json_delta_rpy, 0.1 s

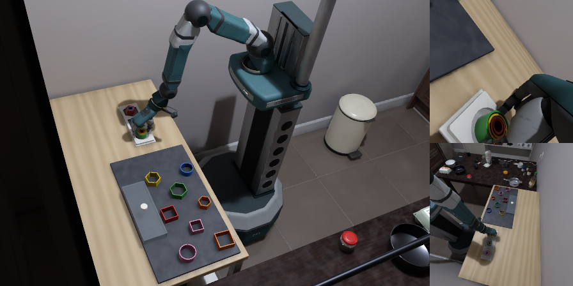R 559 -25 834, 1 -12 -99, 100 9 0, 27, tips 15 17 125, 15 74 126, 7 43 69. Base. Camera 1026 1269 2287, -37 -57 -73, -89 43 12

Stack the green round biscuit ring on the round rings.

{"arm": {"grip": 0.42, "thumb": {"thumb_x": 0.0, "thumb_y": -2.7, "thumb_z": 0.0}, "index": {"index_x": 0.0, "index_y": 3.3, "index_z": 0.2}, "middle": {"middle_x": 0.0, "middle_y": 0.0, "middle_z": 1.5}}}
